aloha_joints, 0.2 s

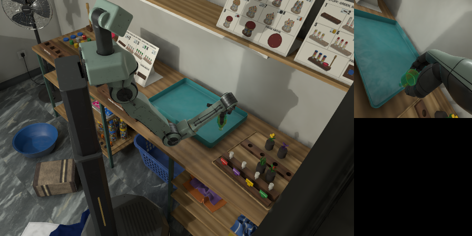R joints 5 27 99 33 -103 -48, 646 66 169, 1 -1 -100, 54 84 0, 51, tips 19 22 149, 30 92 150, 8 91 150, -14 52 67. Torso joints 663. Base. Camera -116 -1086 1400, 28 68 -68, 93 -36 3
[0.090, 0.464, 1.728, 0.574, -1.803, -0.840, 0.44, 0.019, 0.022, 0.149, 0.030, 0.092, 0.150, 0.008, 0.091, 0.150, -0.014, 0.052, 0.067, 0.663, 0.000, 0.000, 0.000]

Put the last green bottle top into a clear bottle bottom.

[0.018, 0.396, 1.864, 0.565, -1.845, -0.756, 0.31, 0.019, 0.034, 0.147, 0.030, 0.085, 0.149, 0.008, 0.085, 0.148, -0.014, 0.052, 0.067, 0.663, 0.000, 0.000, 0.000]
